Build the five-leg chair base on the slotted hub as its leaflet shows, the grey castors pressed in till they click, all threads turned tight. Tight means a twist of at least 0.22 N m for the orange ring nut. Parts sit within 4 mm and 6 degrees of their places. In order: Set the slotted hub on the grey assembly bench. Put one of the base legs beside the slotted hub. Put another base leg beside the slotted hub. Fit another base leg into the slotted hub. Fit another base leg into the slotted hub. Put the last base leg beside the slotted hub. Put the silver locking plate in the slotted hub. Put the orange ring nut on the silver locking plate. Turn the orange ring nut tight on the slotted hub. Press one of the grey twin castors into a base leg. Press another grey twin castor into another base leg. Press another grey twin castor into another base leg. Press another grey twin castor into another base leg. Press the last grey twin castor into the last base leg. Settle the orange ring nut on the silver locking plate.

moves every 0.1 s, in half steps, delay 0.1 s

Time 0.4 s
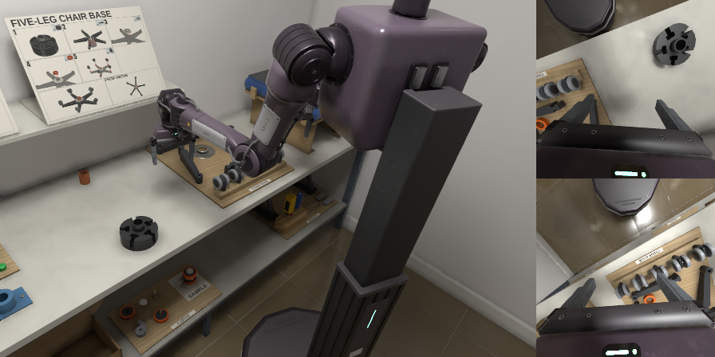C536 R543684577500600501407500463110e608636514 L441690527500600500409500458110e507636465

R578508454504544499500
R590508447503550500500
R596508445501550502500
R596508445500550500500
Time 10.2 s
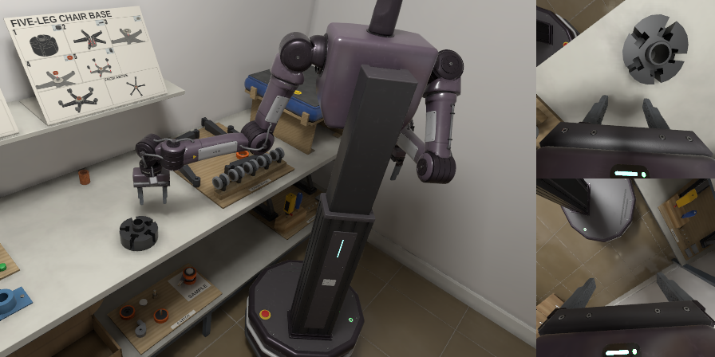C536 R646717589500600500472500596110e645653502 L427721505500600502403501477062e509665537

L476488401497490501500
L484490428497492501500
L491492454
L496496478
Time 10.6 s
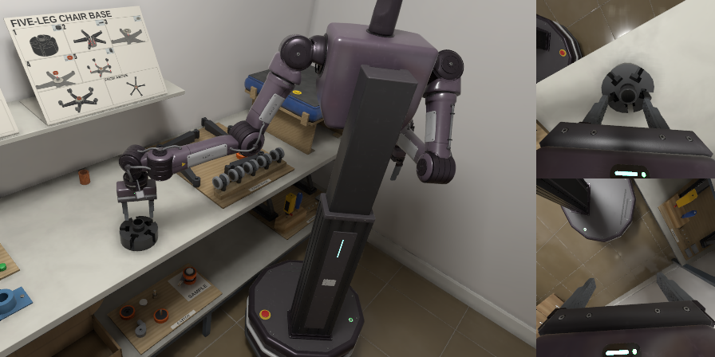C536 R646717589500600500472500596110e645653502 L422719486500600501405501470062e500659525

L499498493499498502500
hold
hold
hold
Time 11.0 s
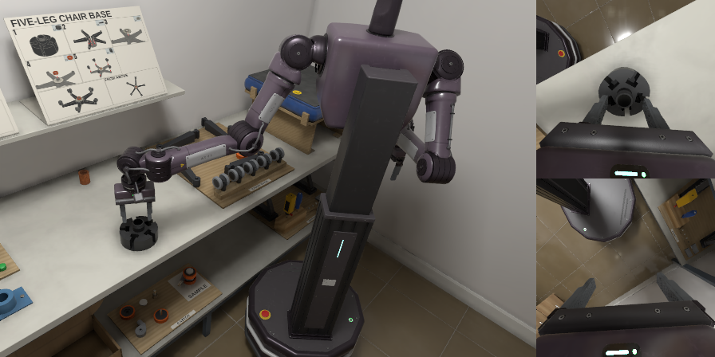C536 R646717589500600500472500596110e645653502 L422719484500600500405500469062e499658522

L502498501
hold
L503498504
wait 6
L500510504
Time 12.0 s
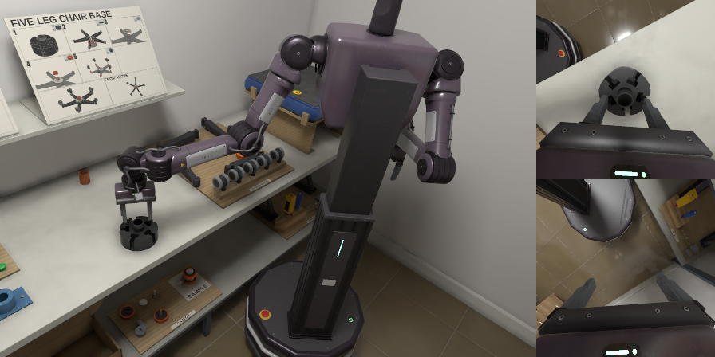C536 R646717589500600500472500596110e645653502 L422719484500600500405500469062e499658523

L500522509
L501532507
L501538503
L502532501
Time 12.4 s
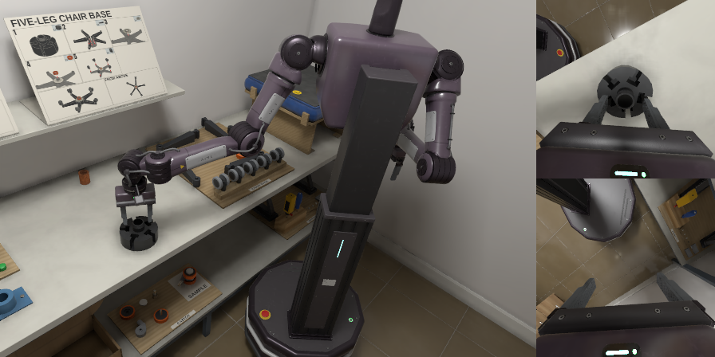C536 R646717589500600500472500596110e645653502 L422723485500600500405500469062e500658522

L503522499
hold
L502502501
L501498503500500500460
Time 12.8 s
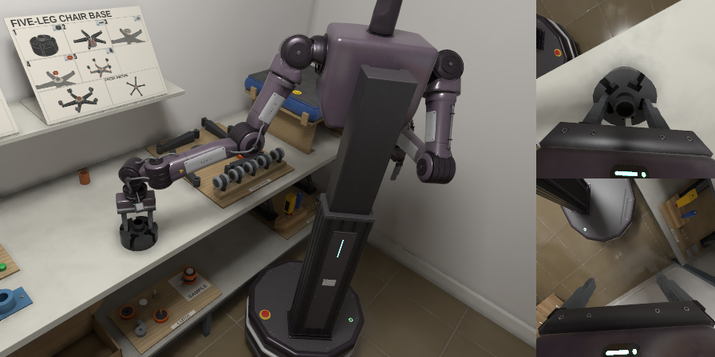C536 R646717589500600500472500596110e645653502 L422729485500600500405500469062e500657520

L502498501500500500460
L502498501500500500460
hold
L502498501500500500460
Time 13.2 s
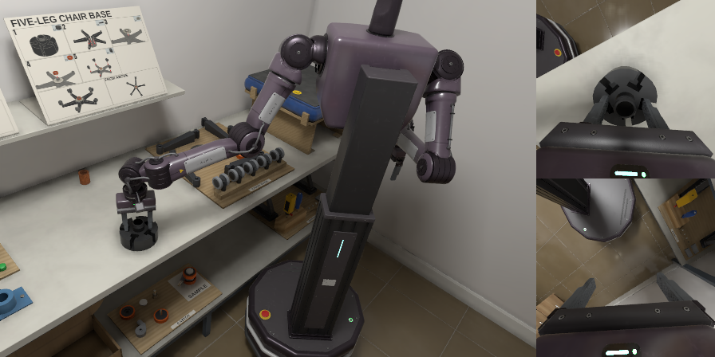C536 R646717589500600500472500596110e645653502 L422729485500600500405500469054e500657520

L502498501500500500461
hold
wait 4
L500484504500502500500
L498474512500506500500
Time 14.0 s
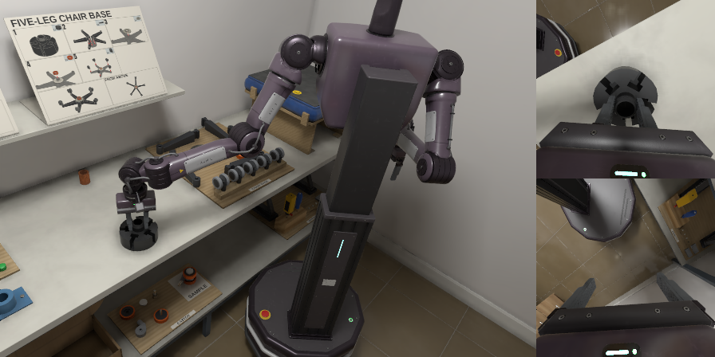C536 R646717589500600500472500596110e645653502 L422729485500600500405500469037e500657520

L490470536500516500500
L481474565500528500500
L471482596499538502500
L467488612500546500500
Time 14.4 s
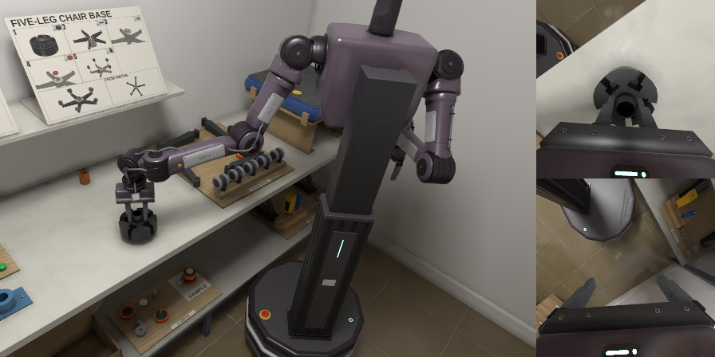C536 R646717589500600500472500596110e645653502 L419724493501600500402501481037e499658524

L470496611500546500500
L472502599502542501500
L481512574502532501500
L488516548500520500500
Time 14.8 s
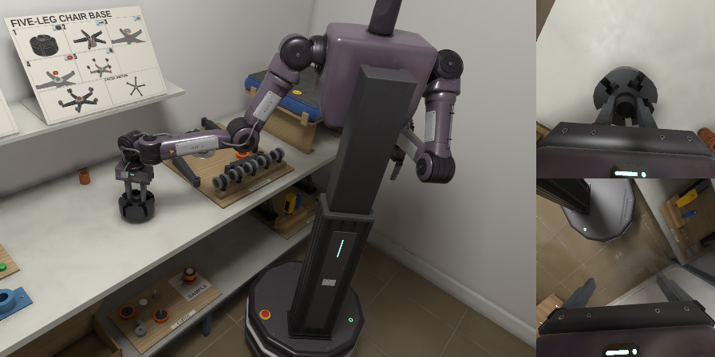C536 R646717589500600500472500596110e645653502 L412724517500600500401500515037e496658530

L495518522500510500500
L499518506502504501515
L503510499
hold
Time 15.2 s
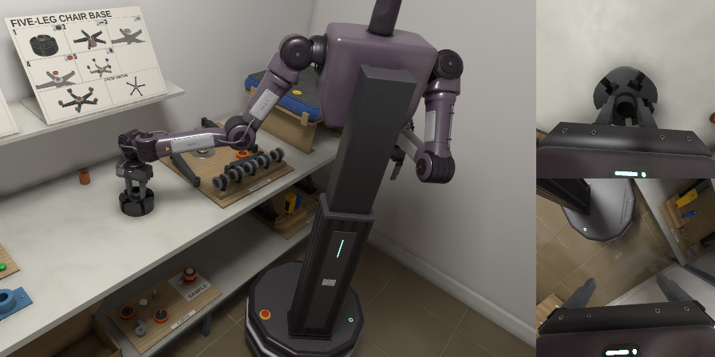C536 R646717589500600500472500596110e645653502 L410729524500600500403500525037e494657529

hold
hold
hold
hold
hold
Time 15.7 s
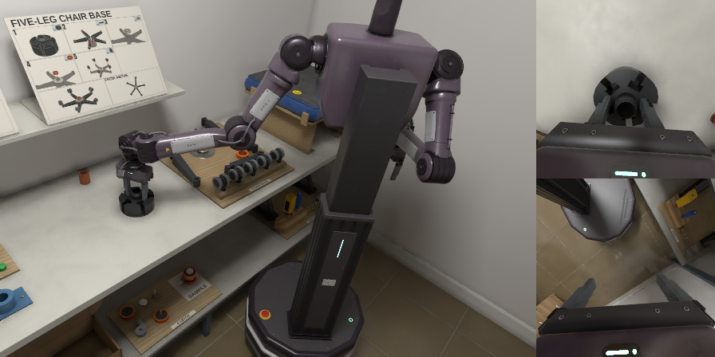C536 R646717589500600500472500596110e645653502 L410729524500600500403500525052e494657529

L502482501
L502466501500500500494
L506460506
L515460515496502503500
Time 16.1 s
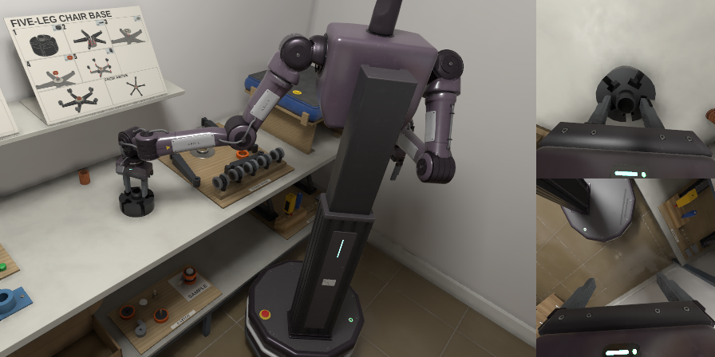C536 R646717589500600500472500596110e645653502 L410725524500600500403500525052e495658530

L537472533493508505500
L562486554491512509500
L578498571490514510500
L588502581491516513500
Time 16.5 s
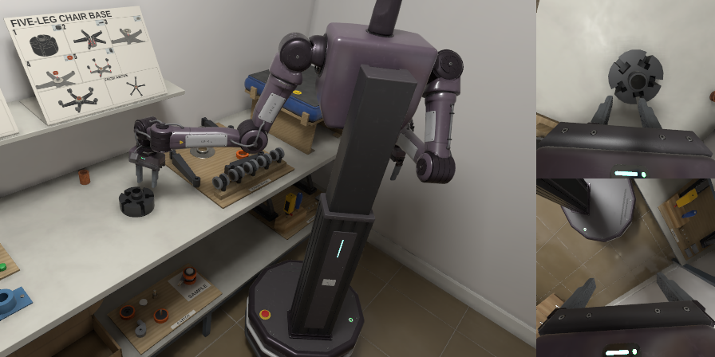C536 R646717589500600500472500596110e645653502 L420720533494600494405496531046e505663536

L590506582492518511500
L590506582493518510500
L589506584493516510500
L591506585494516508500
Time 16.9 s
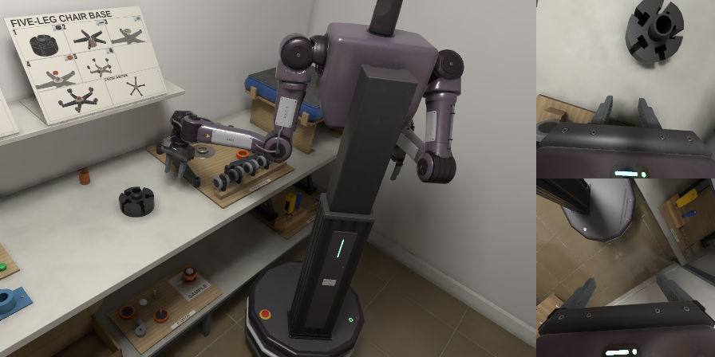C536 R646717589500600500472500596110e645653502 L440720552484598489411491544046e526667532

L593506584494516503500
L594504582492516502500
L595502581493514501500
L596500579492514498500
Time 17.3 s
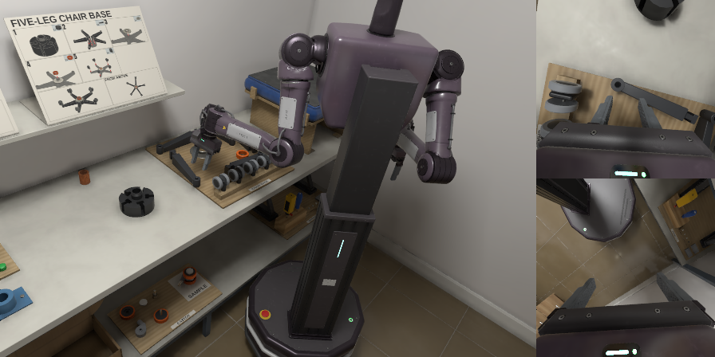C536 R646717589500600500472500596110e645653502 L460721570479597485417490555046e532663518

L598502575491514495500
L597506568492512494500
L586512551495510493500
L572516534497508494500
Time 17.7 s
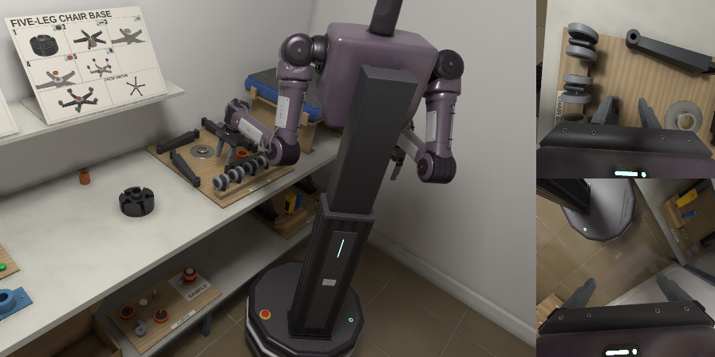C536 R646717589500600500472500596110e645653502 L481722587480596481422496563046e529663518

L550514520498506495500
L529510509498504495500
L514506503499502497500
hold
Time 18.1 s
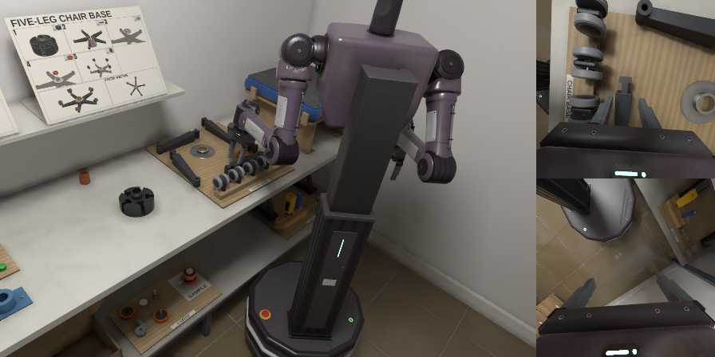C536 R646717589500600500472500596110e645653502 L491725591483596480425500566046e528664520

hold
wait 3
L500498496
hold
L499500497
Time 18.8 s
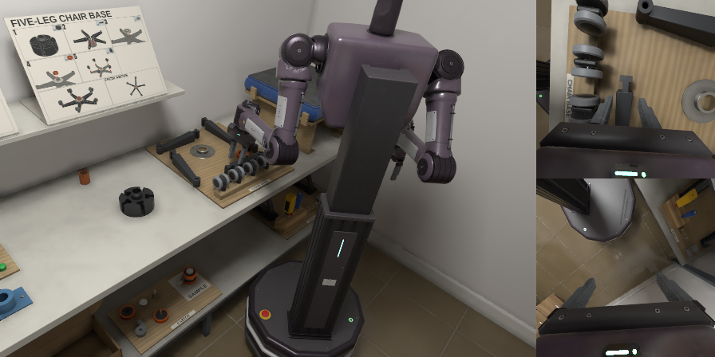C536 R646717589500600500472500596110e645653502 L491725591483597480425500566046e528664520

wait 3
L501498498
hold
hold
L501510498
L502522496
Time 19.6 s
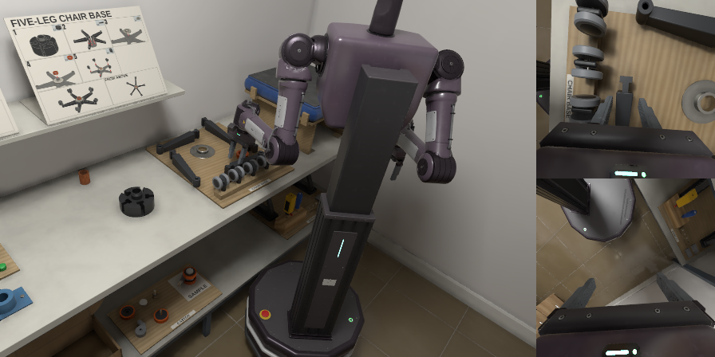C536 R646717589500600500472500596110e645653502 L491725591483597480425500566046e528664520

L502532496
L501538498
L501532498
L501520498
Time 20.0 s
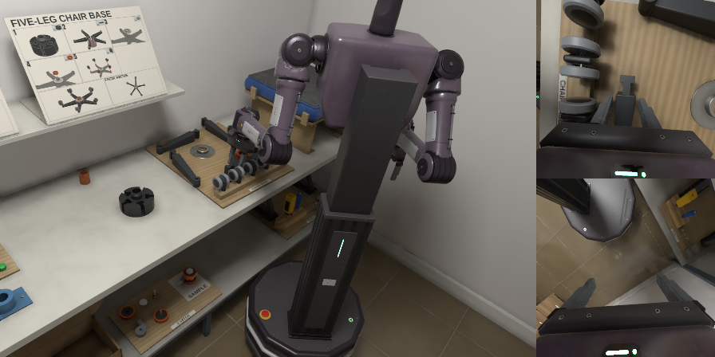C536 R646717589500600500472500596110e645653502 L491733590483596480425500566046e523663519

L501508498
hold
hold
L500498500500500500460
L500498500500500500460
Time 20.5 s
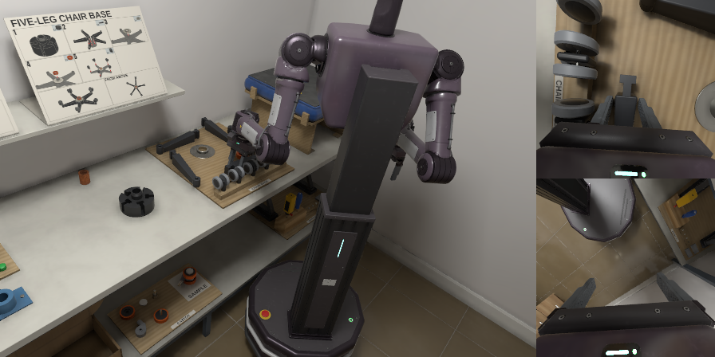C536 R646717589500600500472500596110e645653502 L491735590483596480425500566046e521663519

L501498498502500501460
hold
hold
L501500498500500500466
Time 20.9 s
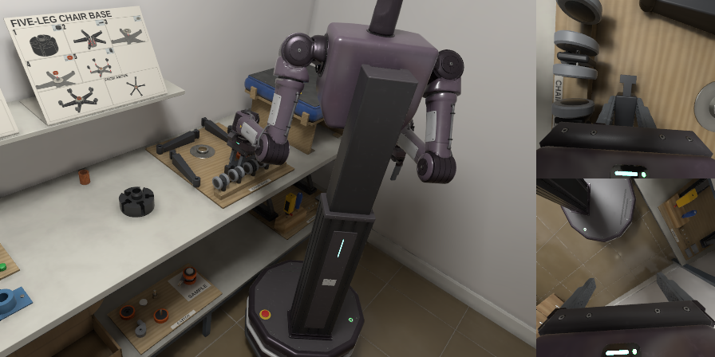C536 R646717589500600500472500596110e645653502 L491735590483597481425500566033e521663518

hold
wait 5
L496486498
L488472496502502501500
L463464489506508506500
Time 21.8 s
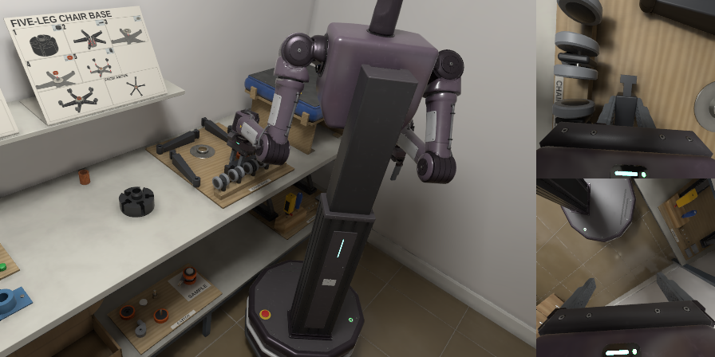C536 R646717589500600500472500596110e645653502 L491734590483596480425500566033e521663518

L433464473512514511500
L409464454517520511500
L398464436520524509500
L403468423520526504500e493454428
